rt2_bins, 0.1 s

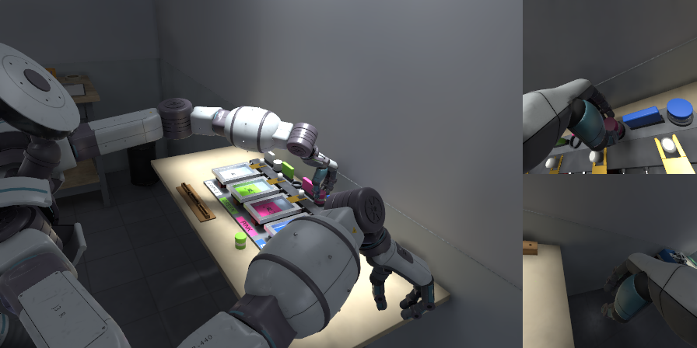R 724 -615 1035, 0 0 -100, 72 -70 0, 26, tips 21 35 153, 34 81 154, 9 81 154. L 969 -88 964, 0 1 -100, -97 -23 0, 28, tips 22 -32 153, 30 -80 154, 5 -80 155. Base. Camera 189 -933 1616, 47 75 -46, 86 -51 4

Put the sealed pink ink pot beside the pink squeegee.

0 128 128 128 128 128 128 199 128 128 128 128 128 128 128 128 128 128 128 127 128 128 128 225 128 128 128 128 128 128 128 128 128 128 128 128
